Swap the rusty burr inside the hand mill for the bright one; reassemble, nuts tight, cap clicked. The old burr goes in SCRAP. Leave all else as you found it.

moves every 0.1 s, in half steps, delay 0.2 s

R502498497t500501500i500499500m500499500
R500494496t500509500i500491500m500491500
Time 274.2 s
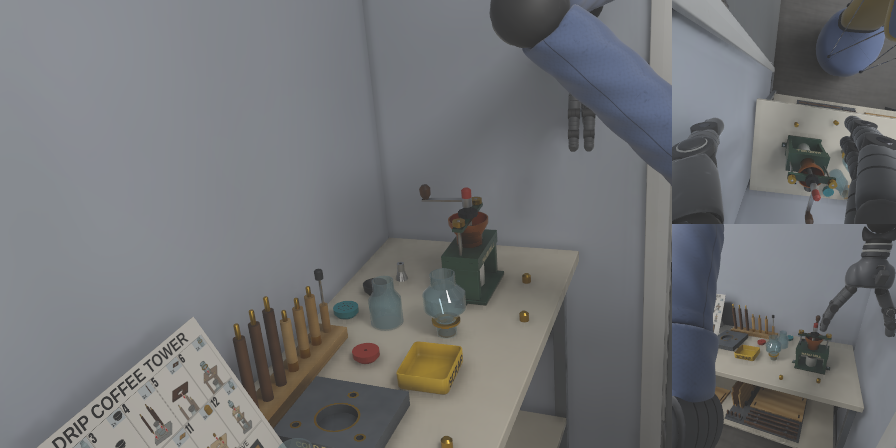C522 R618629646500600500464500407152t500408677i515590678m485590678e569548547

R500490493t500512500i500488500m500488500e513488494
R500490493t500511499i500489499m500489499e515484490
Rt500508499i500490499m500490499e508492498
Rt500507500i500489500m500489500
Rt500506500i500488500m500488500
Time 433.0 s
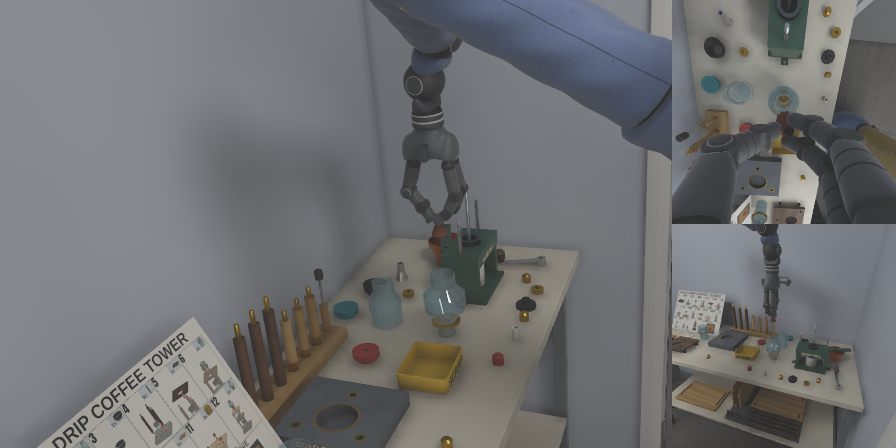C522 R528647592500600501591500459001t500486676i515513678m485507677e507512497

R466550412e474532442
R468558415499498501500e476534447
R470562419e474542451
R474572427e471552459
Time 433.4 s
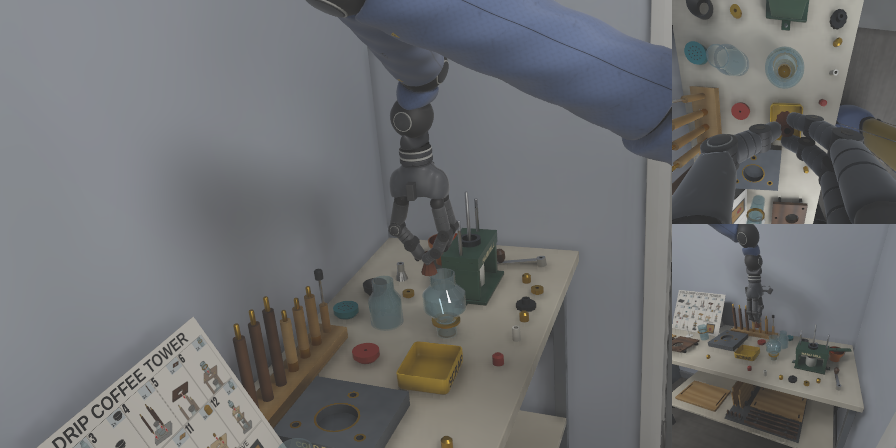C522 R520658573500600500591500459001t500486676i515513678m485507677e501518480

R476578435e470556468
R482584451e470562484
R489582467500498500500e472566499
R495564483e478554509
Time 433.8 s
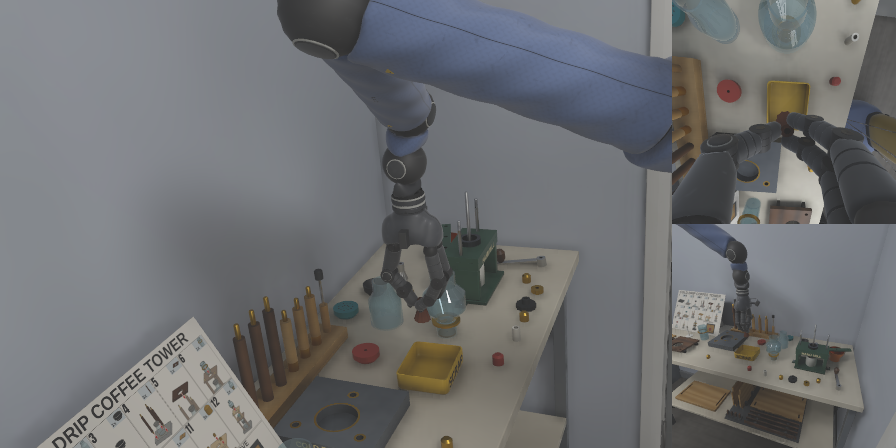C522 R514675558500600500592500460001t500486676i515513678m485507677e495528470

R500542492e485536511
R502518496i500491496
R503502497
hold
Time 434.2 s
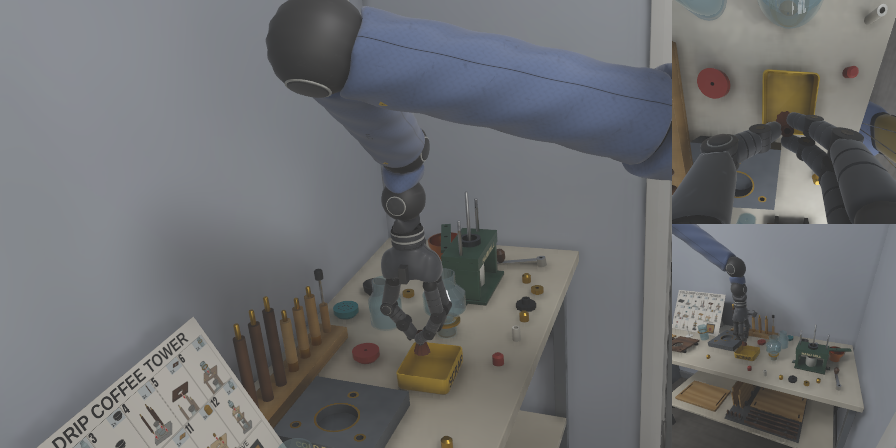C522 R513688555500600500592499461001t500486676i515513678m485507677e490538469

R501496499
hold
hold
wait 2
R508506503
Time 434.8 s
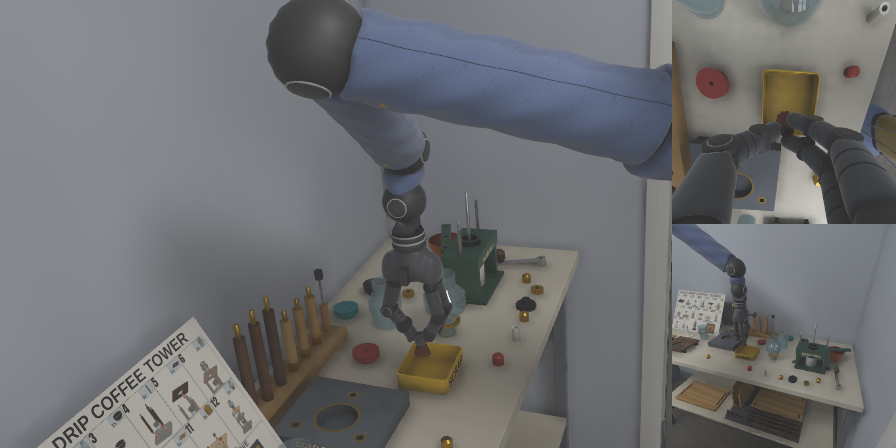C522 R512688555500600500592500461001t500486676i515512678m485507677e490539470

R514518509
R515532511
R512538508
R508540503
R504536499
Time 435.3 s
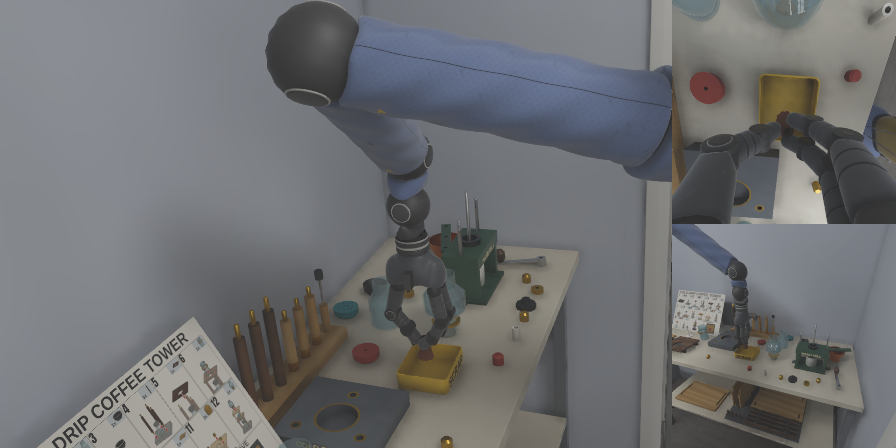C522 R514693557500600500592500460001t500486676i515512678m485507677e489543473

R503526497
R501516499t500505498i500493497m500497499
R503508497t500502499i500498499m500499499
Rt500499500i500501500m500501500
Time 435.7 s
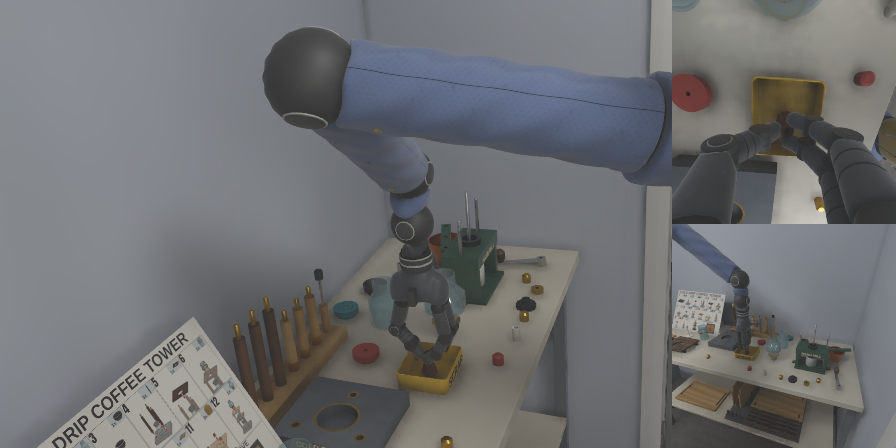C522 R515701557500600500592500461001t500486676i515512678m485507677e487550476

Rt500498500i500502500m500502500
Rt500497500i500503500m500504500
R501496499t500496500i500504500m500505500
Rt500492501i500509500m500516501
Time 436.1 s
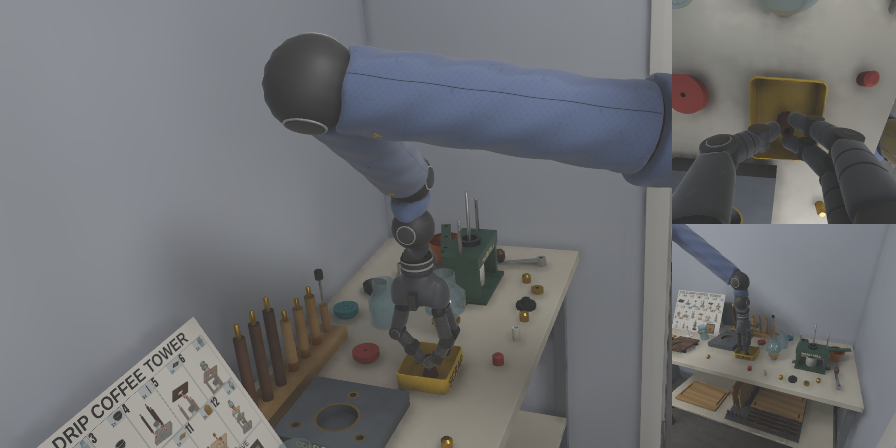C522 R515702557500600500592500460004t500484676i515514678m485508677e486551476

Ri500509500m500517501
Ri500508500m500517501
Ri500503500m500506501
Rt500499500i500499500m500499500
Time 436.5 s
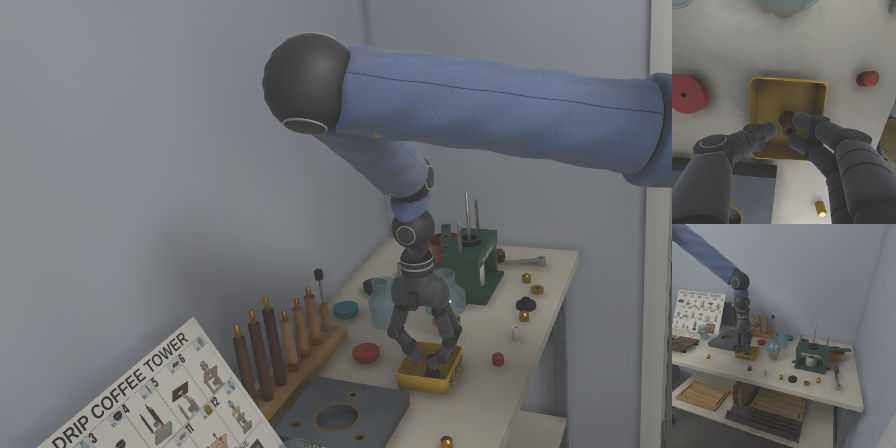C522 R515702557500600500592500460021t500477676i515522678m485520678e486551476

Rm500496500
hold
hold
R501478499e504484502
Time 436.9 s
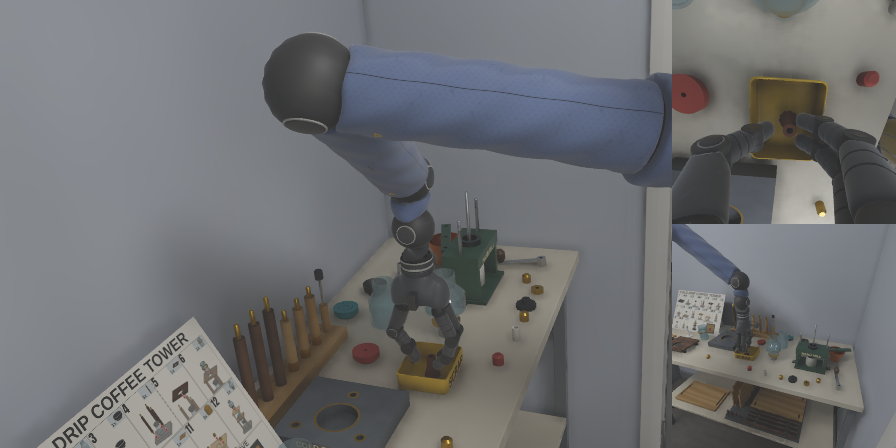C522 R515702557500600500592500460027t500476677i515524678m485525678e486551476

R501456499t500498500i500502500m500502500e510466499
R501426501e516448491
R501406507t500498500e522438491
R499398523500502500500e525432501
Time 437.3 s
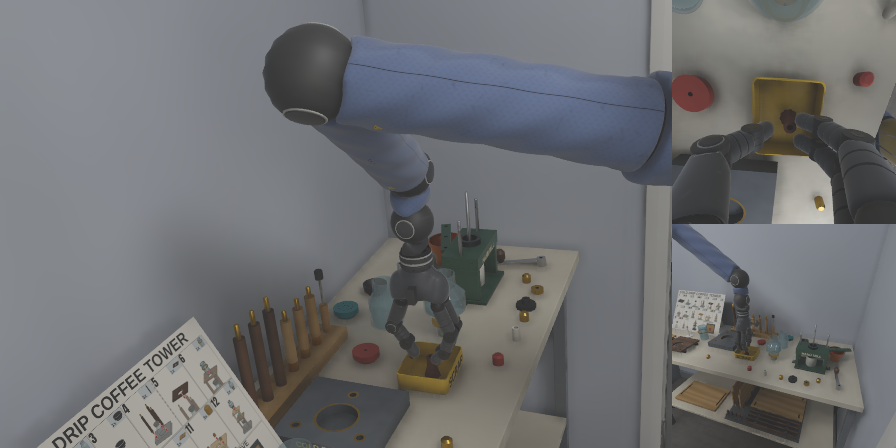C522 R515698558500600500592500460026t500475677i515524678m485524678e488547475

R500398538e526436514
R499406558e525446534
R497418573e523456549
R498434586e521468567
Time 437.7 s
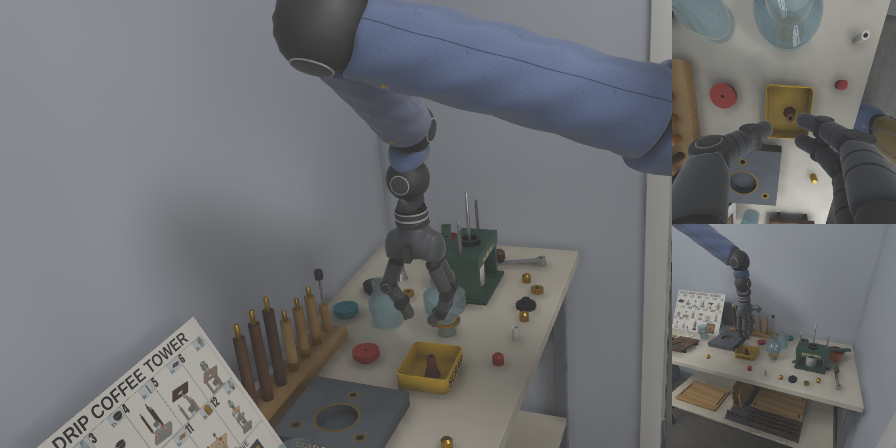C522 R515678562500600500591500460030t500473677i515526678m485526678e493532474

R497446595
R495460602
R498474605
R498484607e518510600
